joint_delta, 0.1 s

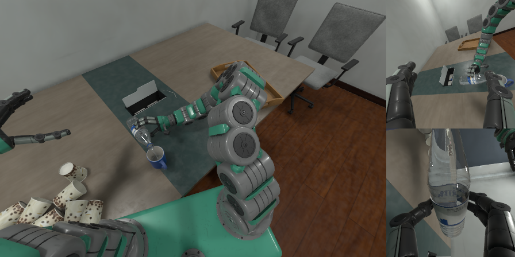R joints -18 19 30 27 42 23 -154, 501 104 861, -10 100 -2, 8 3 100, 54, tips 0 -36 145, 12 35 146, -12 35 146. L joints 62 1 27 34 23 22 -51, 410 298 1150, 65 -73 -23, -74 -52 -44, 126, tips 0 75 145, 12 -74 147, -12 -74 147. Camera 19 -21 1481, 55 -17 -82, -29 -96 0

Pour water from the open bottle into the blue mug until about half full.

R500499501500498500497485t500526492i500479495m500479495
